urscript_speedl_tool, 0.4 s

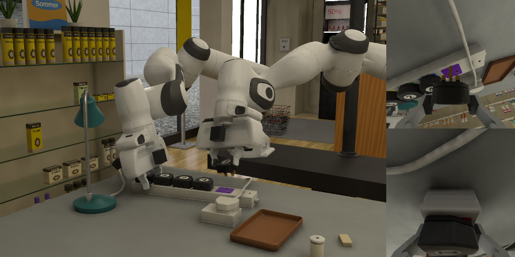R -113 370 1187, 24 97 -10, 38 0 93, 55. L 83 302 1139, -12 90 -42, 73 -21 -65, 49. Camera 402, 0 18 98, 100 0 0

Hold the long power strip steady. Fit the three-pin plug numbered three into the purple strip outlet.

speedl(in_tool([0.000, 0.000, 0.000, 0.00, 0.00, 0.00]), a=5) # right
rq_move(113) # right
speedl(in_tool([-0.047, 0.036, 0.046, 0.01, -0.44, -0.87]), a=5) # left
rq_move(129) # left
